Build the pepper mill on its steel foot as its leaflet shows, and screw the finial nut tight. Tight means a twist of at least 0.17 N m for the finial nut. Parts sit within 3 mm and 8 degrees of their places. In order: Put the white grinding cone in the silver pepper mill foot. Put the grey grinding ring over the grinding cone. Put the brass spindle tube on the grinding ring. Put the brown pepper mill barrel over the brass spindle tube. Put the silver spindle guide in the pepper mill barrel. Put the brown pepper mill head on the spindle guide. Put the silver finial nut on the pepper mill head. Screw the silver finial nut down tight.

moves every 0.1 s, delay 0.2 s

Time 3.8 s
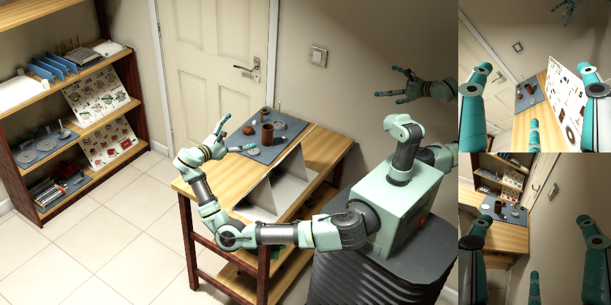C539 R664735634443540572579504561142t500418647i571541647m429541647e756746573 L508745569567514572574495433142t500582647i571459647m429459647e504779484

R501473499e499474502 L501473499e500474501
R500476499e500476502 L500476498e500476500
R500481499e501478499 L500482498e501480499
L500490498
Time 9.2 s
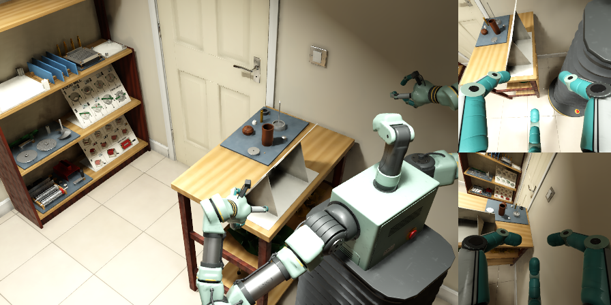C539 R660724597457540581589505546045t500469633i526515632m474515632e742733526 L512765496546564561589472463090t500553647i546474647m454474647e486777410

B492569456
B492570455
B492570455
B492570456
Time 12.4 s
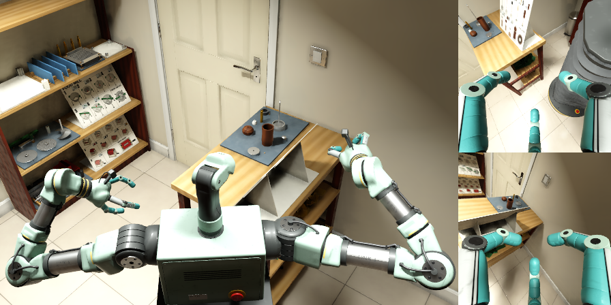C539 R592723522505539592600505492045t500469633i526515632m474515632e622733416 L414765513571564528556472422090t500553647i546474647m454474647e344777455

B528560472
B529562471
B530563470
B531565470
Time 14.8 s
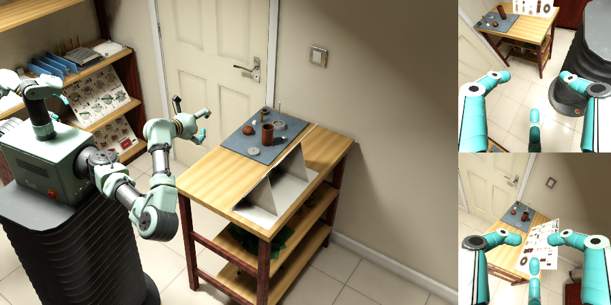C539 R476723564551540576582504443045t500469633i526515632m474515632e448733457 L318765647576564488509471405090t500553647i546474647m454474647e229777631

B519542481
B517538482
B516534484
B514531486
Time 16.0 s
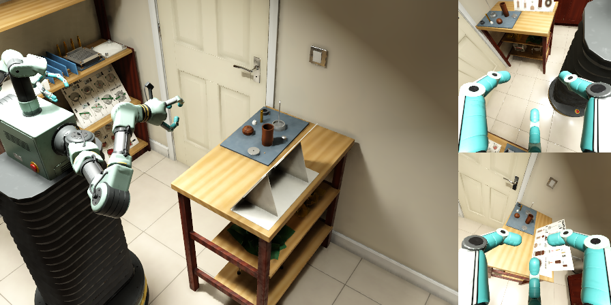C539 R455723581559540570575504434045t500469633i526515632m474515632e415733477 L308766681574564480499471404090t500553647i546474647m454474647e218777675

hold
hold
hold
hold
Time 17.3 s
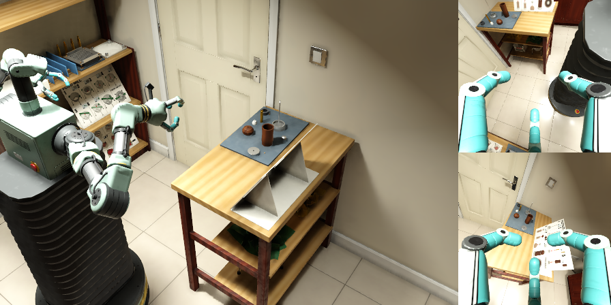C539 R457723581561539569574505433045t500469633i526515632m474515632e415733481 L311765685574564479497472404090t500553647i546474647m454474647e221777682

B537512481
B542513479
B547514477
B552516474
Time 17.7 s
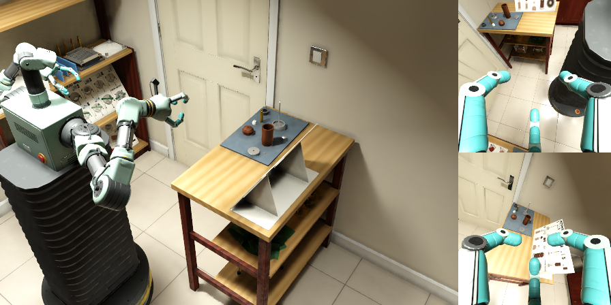C539 R461723589564539566571504429045t500469633i526515632m474515632e415733491 L320765699573564475492472404090t500553647i546474647m454474647e232777703

B556517472
B559517470
B562518469
B565519468
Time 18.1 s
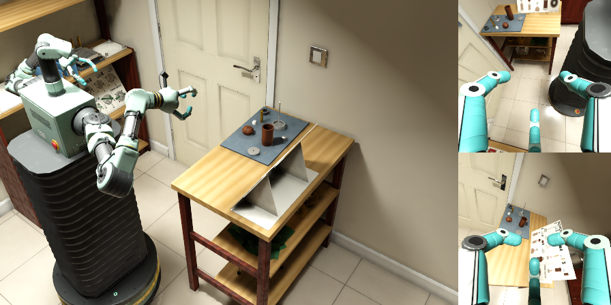C539 R471723602569539560564504423045t500469633i526515632m474515632e416733507 L340765724570564469484472406090t500553647i546474647m454474647e250777733

B566520467
B567520466
B568520466
B568520466
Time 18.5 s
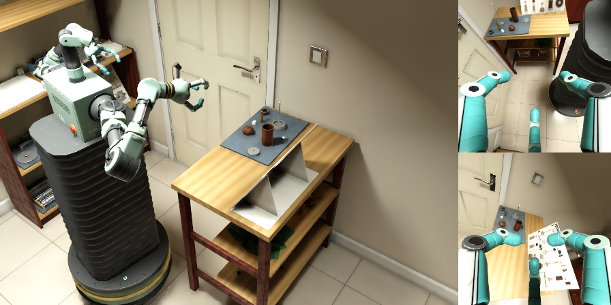C539 R481723613574540554557504418045t500469633i526515632m474515632e418733525 L361765746567564463476471407090t500553647i546474647m454474647e276777766

B567519466
B566519467
B564519468
B561518469
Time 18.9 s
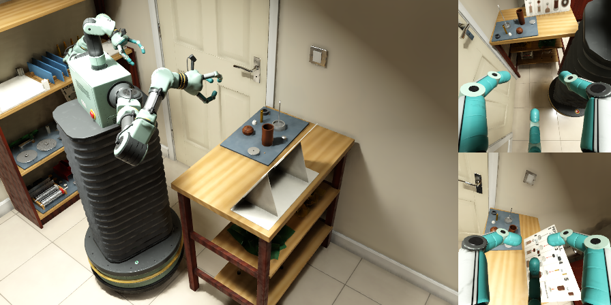C539 R495723627580540545548504412045t500469633i526515632m474515632e422733544 L391765772562564455465471411090t500553647i546474647m454474647e305777798

B558517471
B554516473
B550515475
B545514477
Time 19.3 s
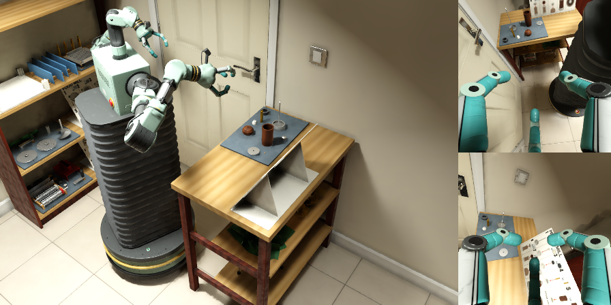C539 R506723635583540539540504409045t500469633i526515632m474515632e427733560 L414765788559564451459471414090t500553647i546474647m454474647e333777823

B541513479
B535511482
B529509485
B523507489
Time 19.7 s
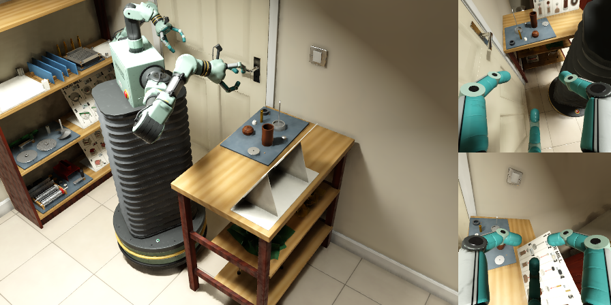C539 R516723641586540533534504406045t500469633i526515632m474515632e432733571 L434765800555564447453471417090t500553647i546474647m454474647e354777840

B518506491
B511504494
B505501497
hold
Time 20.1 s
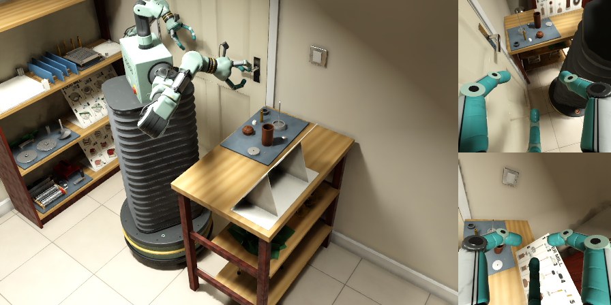C539 R521723644587540530531504405045t500469633i526515632m474515632e434733575 L444765805554564445450471418090t500553647i546474647m454474647e364777847

hold
hold
hold
hold
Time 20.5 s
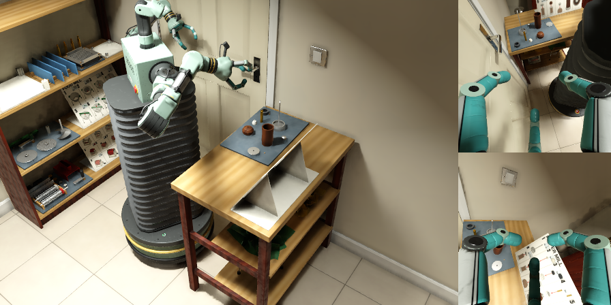C539 R521723643587539530531504405045t500469633i526515632m474515632e434733575 L445765805554564445450472418090t500553647i546474647m454474647e365777847

hold
hold
hold
hold
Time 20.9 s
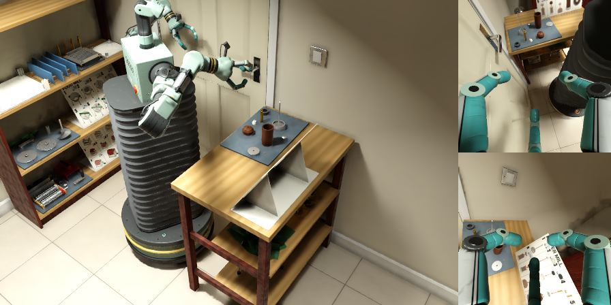C539 R521723644587540530531504405045t500469633i526515632m474515632e434733575 L445765805553564445450471418090t500553647i546474647m454474647e365777847

hold
hold
hold
R499499500501500500500
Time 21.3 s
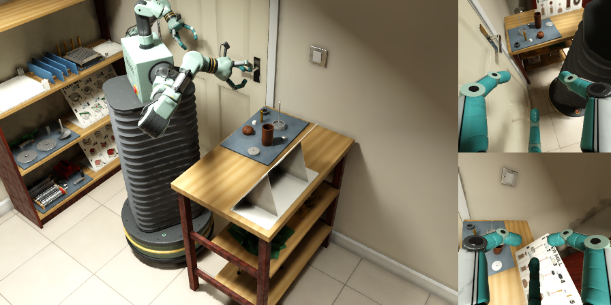C539 R521723644587540530531504405045t500469633i526515632m474515632e434733575 L445765805553564445450471418090t500553647i546474647m454474647e365777847

R501501500503501502500
R504503502506501504500
R507506504510502507500e516504500
R511509507515503510500e522507500
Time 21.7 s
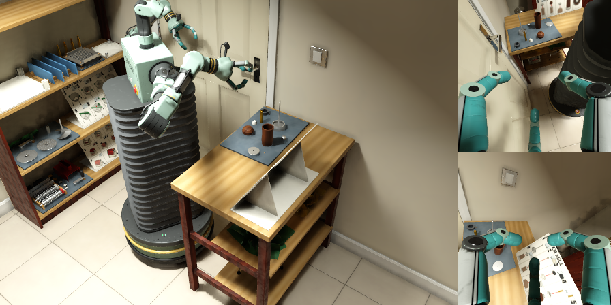C539 R522724644586540531530508405045t500469633i526515632m474515632e435733575 L445765805554564445450472418090t500553647i546474647m454474647e365777847

R514512509518505514500e529508500
R517516512521506517500e535508503
R519518516524507521500e540507505
R520522521526508524500e544509507
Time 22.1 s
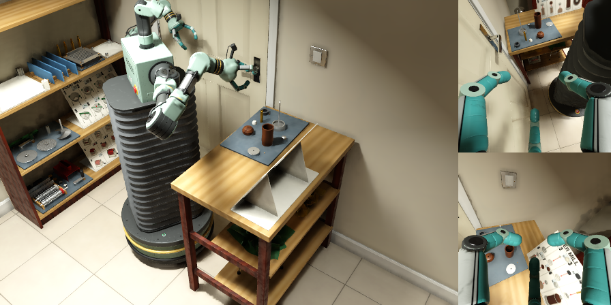C539 R527729648581547536521534408045t500469633i526515632m474515632e444735576 L445765805553564445450471418090t500553647i546474647m454474647e365777847

R521524526527510527500e550510510
R521527531527512530500e555510514
R521529535526514533500e558508519
R520531540524516535500
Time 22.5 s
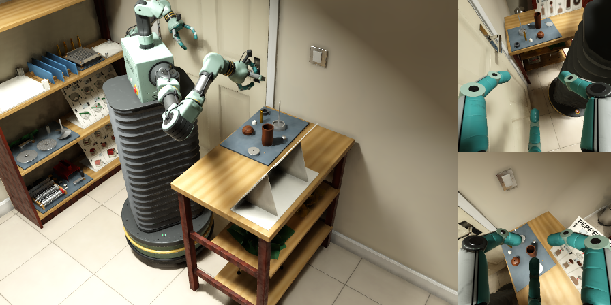C539 R534737655571556543500561421045t500469633i526515632m474515632e460739578 L445765805554564445450471418090t500553647i546474647m454474647e365777847

R517532544522518537500
R514533548519520539500e562505534
R510533551516522540500e560503539
R507533552512524540500e559500543
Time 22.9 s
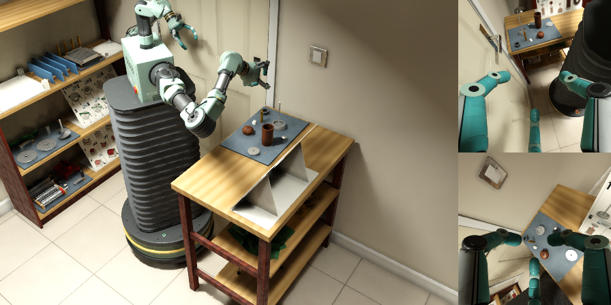C539 R540748669553569549457571444045t500469633i526515632m474515633e481741586 L445765805553564445450471418090t500553647i546474647m454474647e365777847

R503533553508525539500e556497548
R499532553504527537500e552495550
R495530551500528535500e548493553
R492528549496530532500e544491555
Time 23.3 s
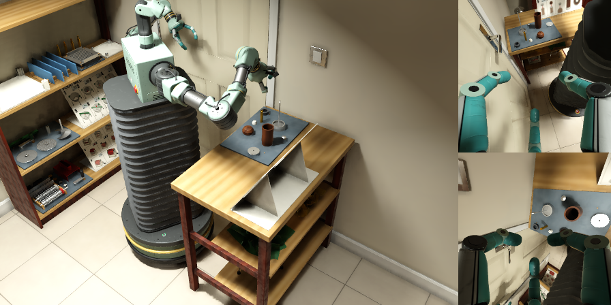C539 R542762689528585545413543474045t500469633i526515632m474515633e500741601 L445765805553564445450471418090t500553647i546474647m454474647e365777847

R490526546493530528500e540491558
R488524542490530525500e535490558
R487522538489529521500e529490555
R487520534488529517500e524489553
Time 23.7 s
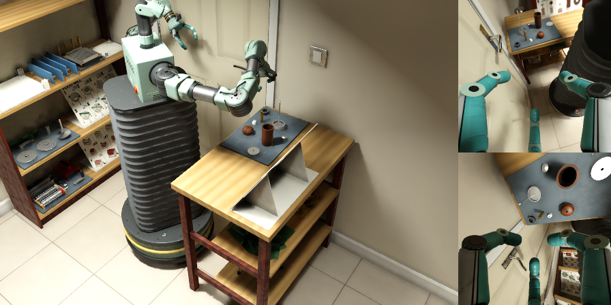C539 R539770703513593533401514501045t500469633i526515633m474515633e514738619 L445765805554564445450472418090t500553647i546474647m454474647e365777847

R487517530487527513500e520490551
R487515526487526510500e516490548
R488512522488523508500e512489543
R489510518489521505500
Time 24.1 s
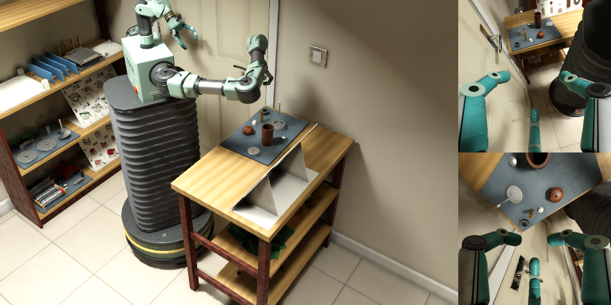C539 R535777714504599517405498532045t500469633i526515633m474515633e522734636 L445765805553564445450471418090t500553647i546474647m454474647e365777847

R490508514490518504500
R492506511492515502500
R494504508494511501500
R496502504496508500500
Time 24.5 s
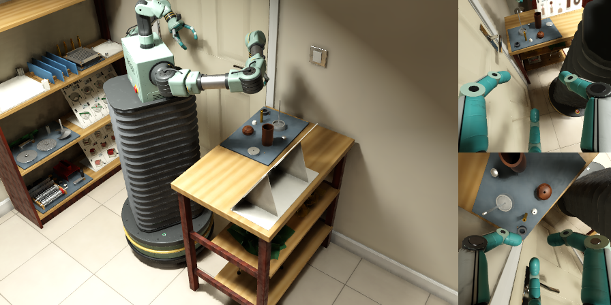C539 R532780719500600504415498553045t500469633i526515633m474515633e524731647 L445765805554564445450471418090t500553647i546474647m454474647e365777847

R498500502497504500500
R499499500499502500500
R499499499
hold
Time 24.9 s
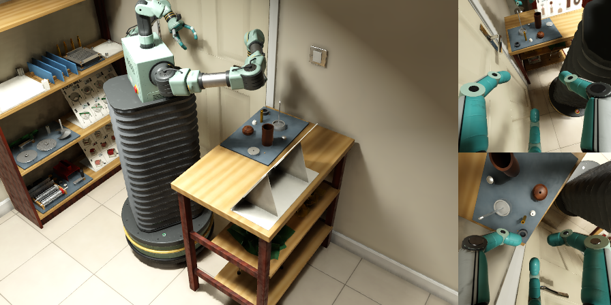C539 R531781721500600500419500559045t500469633i526515633m474515633e525731651 L445765805554564445450471418090t500553647i546474647m454474647e365777847

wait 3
R499499498
hold
R500499498
R500499498
hold
hold
R499512498
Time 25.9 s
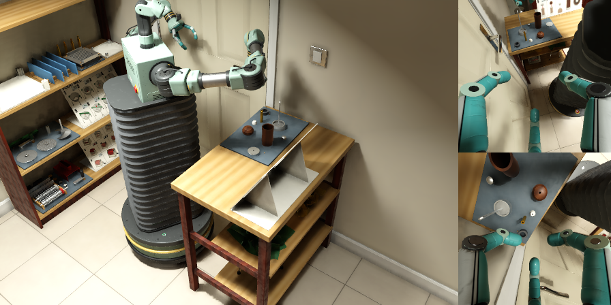C539 R531781720500600500419500559045t500469633i526515633m474515633e525731651 L445765805554564445450471418090t500553647i546474647m454474647e365777847

R499527498
R499547497
R500559497
R499567497
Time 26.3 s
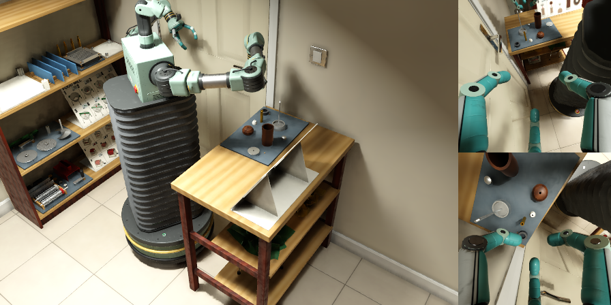C539 R531789720500600500419500559045t500469633i526515633m474515633e526736650 L445765805554564445450471418090t500553647i546474647m454474647e365777847

R499569497500500500500
R499568497
R499564497
R499553498
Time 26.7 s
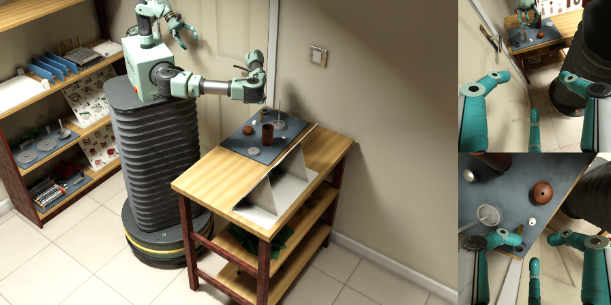C539 R531815720500600500419500559045t500469633i526515633m474515633e526750650 L445765805554564445450471418090t500553647i546474647m454474647e365777847

R499540498
R499523499e499511503
hold
hold
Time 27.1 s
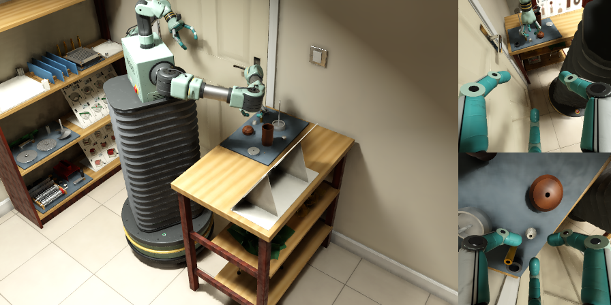C539 R531827719500600500419500559045t500469633i526515633m474515633e525759650 L445765805554564445450471418090t500553647i546474647m454474647e365777847

hold
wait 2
R499508499
R499518499
R498527499
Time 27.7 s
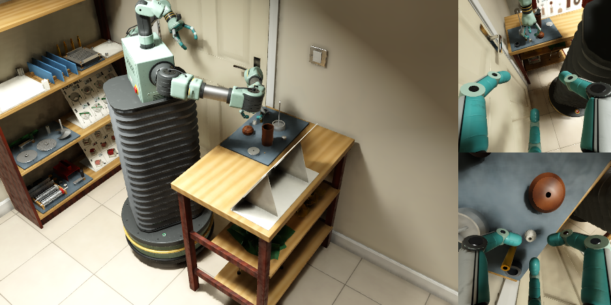C539 R531828720500600500419500559045t500469633i526515633m474515633e525759650 L445765805554564445450471418090t500553647i546474647m454474647e365777847

R499528499
R499524499
R499517499
R499510499
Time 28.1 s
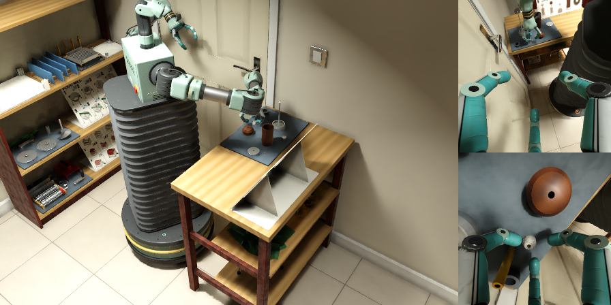C539 R531838720500600500419500559045t500469633i526515633m474515633e524765651 L445765805554564445450471418090t500553647i546474647m454474647e365777847

hold
hold
hold
Rt500503500i496498500m504498500
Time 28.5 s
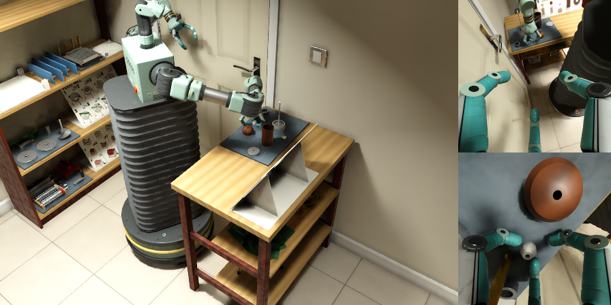C539 R531841720500600500419500559045t500469633i526515632m474515632e524767651 L445765805554564445450471418090t500553647i546474647m454474647e365777847

Rt500510500i491495500
Rt500507500i496498500m504498500
Rt500505500i496498500m504498500
Rt500502500i497498500m504498500
Rt500502500m504498500
